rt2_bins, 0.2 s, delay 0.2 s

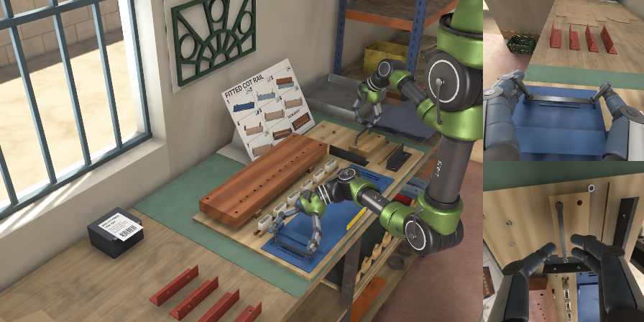R 551 -425 122, 0 0 -100, -100 1 0, 22, tips 0 -20 146, 12 19 147, -12 19 147. L 441 249 74, 1 88 -48, 100 -1 0, 117, tips 0 67 146, 12 -66 146, -12 -68 147. Base. Camera -137 1187 1033, 53 -66 -54, -79 -62 -2

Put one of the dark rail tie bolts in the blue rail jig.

0 128 128 128 128 128 128 210 128 128 128 128 128 128 128 128 128 128 129 123 128 128 128 48 128 128 128 128 128 128 128 128 128 128 128 128
